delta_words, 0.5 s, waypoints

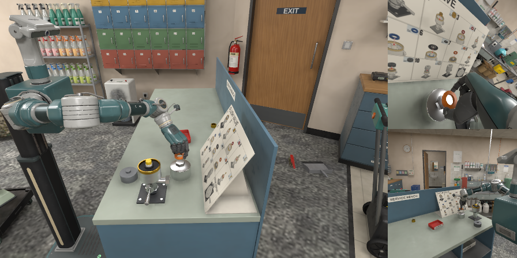R -67 535 791, 1 100 1, 77 0 -64, 25, tips 15 19 125, 15 74 126, 6 45 63, -10 43 56, -22 42 51. Base. Camera 648, 0 46 89, 100 1 0

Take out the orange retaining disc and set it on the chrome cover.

R left 1 down 25 away 1 tipaway 0 close 15t500510499i501490499m500500500r500500500l500500500 B500499500
